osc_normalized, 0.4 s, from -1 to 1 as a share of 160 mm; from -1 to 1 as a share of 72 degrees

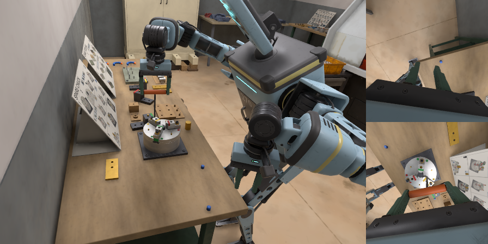R 548 -30 259, 0 0 -100, 99 -13 0, 89. L 383 428 182, 0 0 -100, 87 -49 0, 36. Base. Camera 714 813 661, -28 -80 -53, -96 28 8

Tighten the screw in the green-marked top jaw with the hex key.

[-0.006, 0.137, 0.007, -0.009, -0.002, 0.647, -0.44, 0.000, 0.000, 0.000, 0.000, 0.000, 0.000, 0.35, 0.000, 0.000, 0.000]
